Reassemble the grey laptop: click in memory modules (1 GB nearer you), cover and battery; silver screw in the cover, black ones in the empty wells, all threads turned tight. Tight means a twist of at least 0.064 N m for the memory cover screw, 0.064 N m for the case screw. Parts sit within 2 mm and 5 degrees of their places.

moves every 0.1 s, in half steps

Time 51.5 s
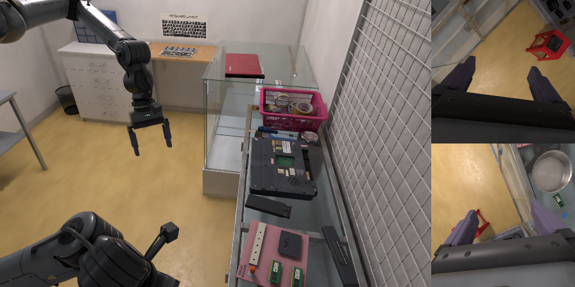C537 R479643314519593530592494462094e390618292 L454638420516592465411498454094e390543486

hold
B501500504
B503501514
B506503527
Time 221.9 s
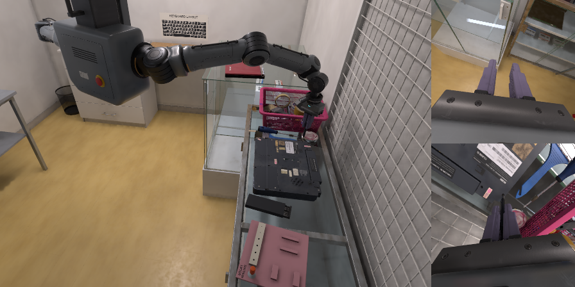C537 R609674512500600500436500577009e537579492 L407652649574567503504500400026e288600614

R498502499500562500500
hold
hold
R500504500500500500500
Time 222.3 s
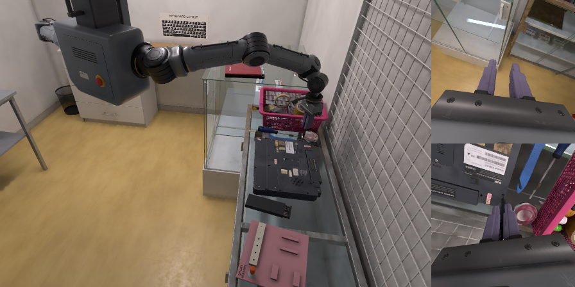C537 R609674512500600500469500595009e537580491 L407652649574567503504500400026e288601614

hold
R500502500
R500498500
R500496500500492500500
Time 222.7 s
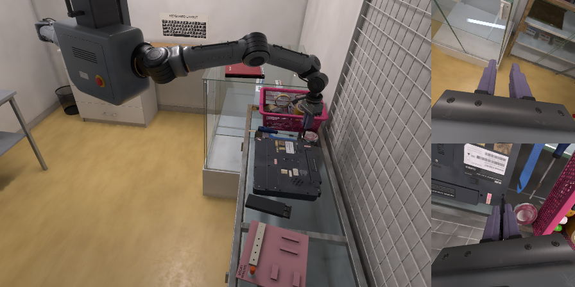C537 R609674512500600500469500595009e537580492 L407652649574567503505500400026e288601614

R502496501500456500500
R502496501500416500500
R500498500500398500500
R498500500500396500500
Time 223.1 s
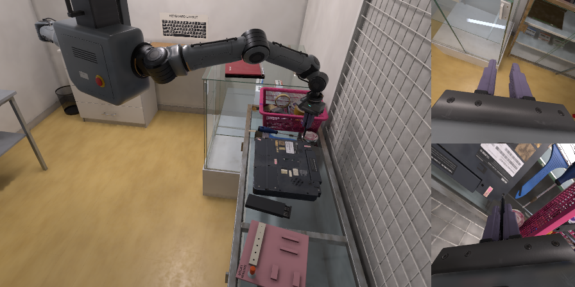C537 R609673512500600500432500573009e536577493 L407652649574567503505500400026e288601614

R498500500500396500500e494476510
R500500500500396500500
R500500500500396500500
R500500500500398500500
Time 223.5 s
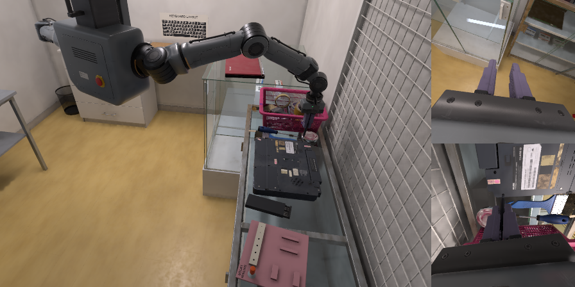C537 R609673512500600500400500491009e535572495 L407652649574567503505500400026e288601614

R500498500500398500500
R500498500502396500500
R500500500502396500500
R500500500500396500500
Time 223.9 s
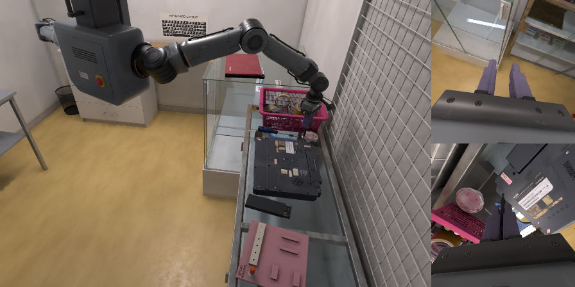C537 R609673512500600500430500429009e534570498 L407652649574567503505500400026e288601614

R498500500500396500500
R500500500500396500500
R501500498500398500500
R500500498500398500500
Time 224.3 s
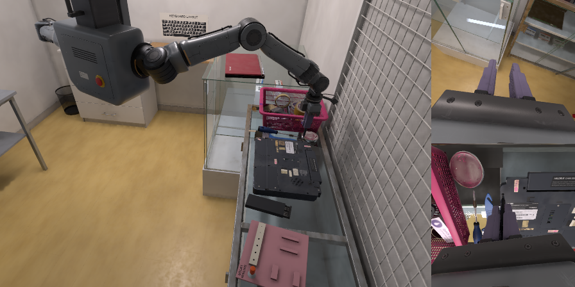C537 R609673512500600500503500400009e533569502 L407652649574567503505500400026e288601614

R500500500502396500500
R500500500502396500500e499502506
R502500500500396500500e500500498
R502500500500396500500
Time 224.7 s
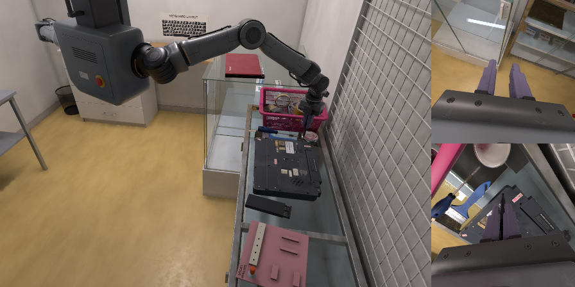C537 R609673512500600500580500441009e533570504 L407652649574567503505500400026e288601614

R500500500500396500500e500500500
R500500500500396500500
R500500500500396500500e500500500
R500500500500396500500e500498498
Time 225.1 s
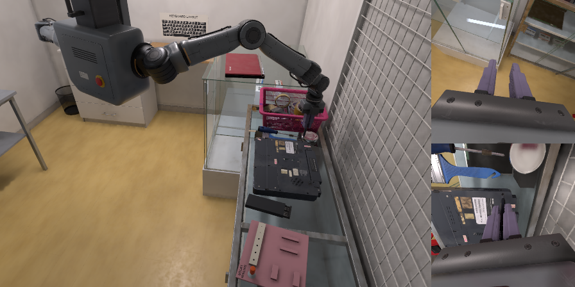C537 R609673512500600500600500507009e533570504 L407652649574567503505500400026e288601614

R500500500500396500500e500500500
R502500500500404500500e500502500
R500504500500440500500
R498508500500488500500
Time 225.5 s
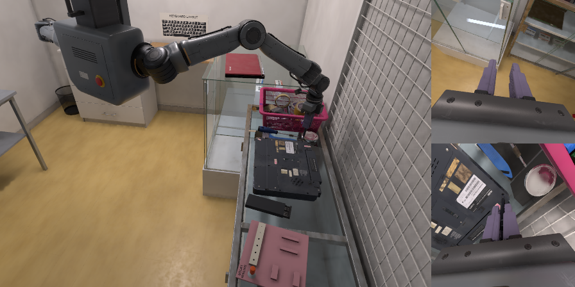C537 R609673512500600500568500573009e533570504 L407652649574567503505500400026e288600614

R498506500500544500500
R500504500500588500500
R498504500500606500500
R498504499500610500500
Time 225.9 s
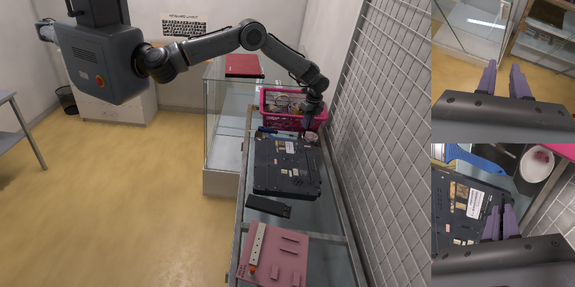C537 R609674512500600499596500528009e534570502 L407652649574567503504500400026e288600614

R498504499502612500500
R498504499502612500500
R498504500500610500500
R498504500500610500500
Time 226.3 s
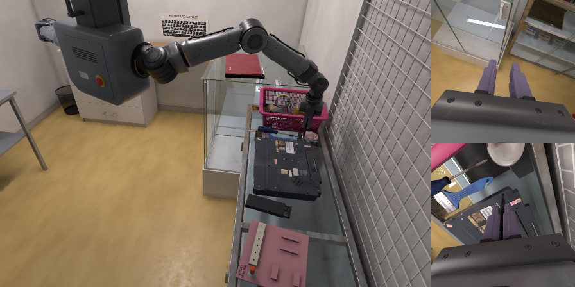C537 R609674512500600500585500448009e534570498 L407652649574567503504500400026e288600614

R498504500500612500500
R500504500500612500500
R500504500500610500500
R498504500500610500500
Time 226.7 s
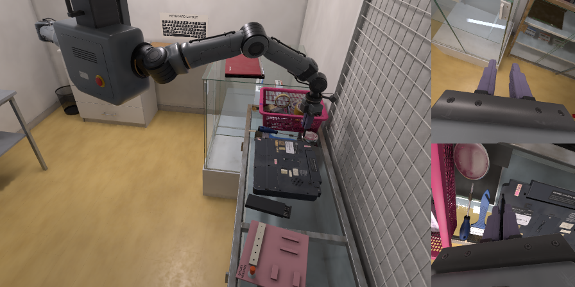C537 R609674512500600500519500402009e535573495 L407652649574567503505500400026e288600614

R498504500500612500500
R500504500500612500500
R500504500500610500500
R500504500500610500500
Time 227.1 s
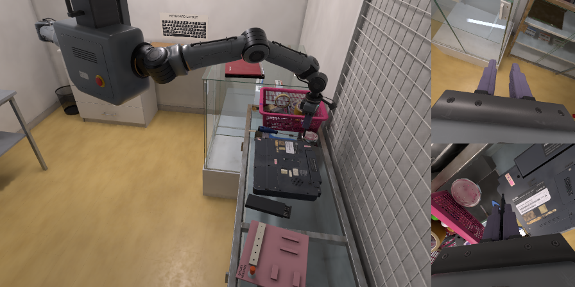C537 R609674512499600500439499421009e536577493 L407652649574567503505500400026e288600614

R500504498500612500500
R500504498500612500500e501504494
R500504500500610500500
R500504500500610500500e500500500
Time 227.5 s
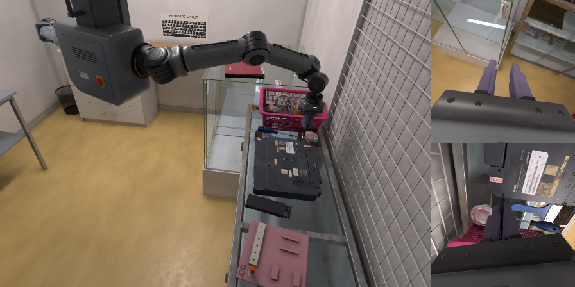C537 R609674512499600500400500492009e537580492 L407652649574567503504500400026e288601614

R500504500500610500500e499494496
R500504498500610500500
R500504498500610500500e501504496
R500504498500612500500e500498498
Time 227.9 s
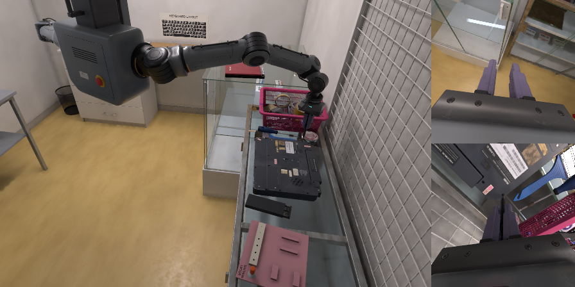C537 R609674512500600500427500569009e537579492 L407652649574567503505500400026e288600614

R500504500500612500500
R500504500500610500500e501508498
R500504498500610500500
R498504499500602500500
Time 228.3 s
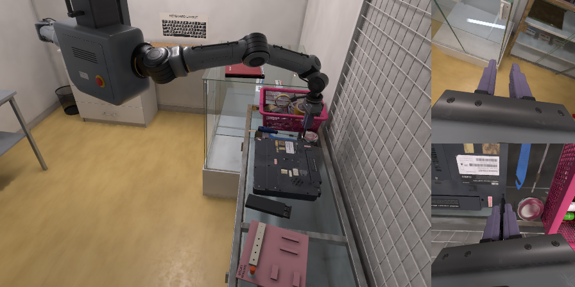C537 R609674512500600500492500600009e537581492 L407652649574567503505500400026e288601614

R498502499500564500500
hold
R500504500500504500500
hold
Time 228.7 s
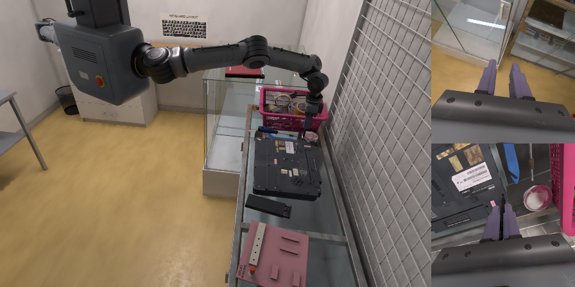C537 R609674512500600500530500595009e537582492 L407652649574567503505500400026e288601614

hold
R500498500
R500496500500494500500
R502496500500456500500
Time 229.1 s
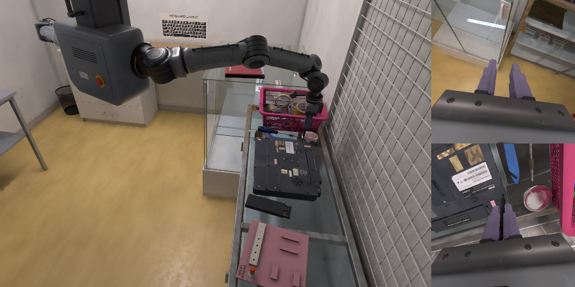C537 R609674512500600500530500595009e537582492 L407652649574567503505500400026e288601614

R502496501500414500500
R500498502500396500500
R500500500500392500500
R498500500500392500500
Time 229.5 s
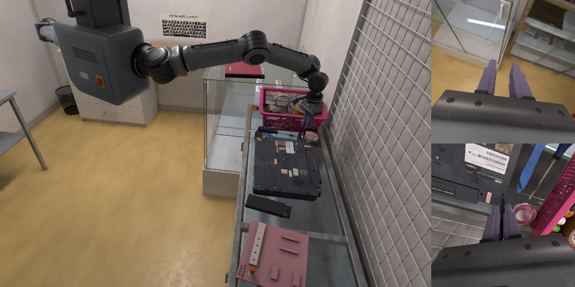C537 R609673512500600500457500590009e537578493 L407652649574567503505500400026e288601614

R498500500500394500500
R500500500500394500500
R500500500500394500500
R500500500500394500500
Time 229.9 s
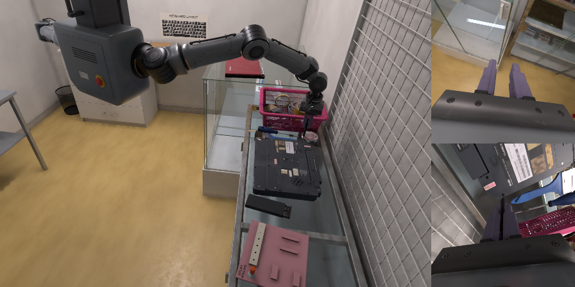C537 R609673512500600500404500529009e536574494 L407652649574567503505500400026e288601614

R500498500500394500500
R498500500500394500500
R500500500502394500500
R500500500502394500500
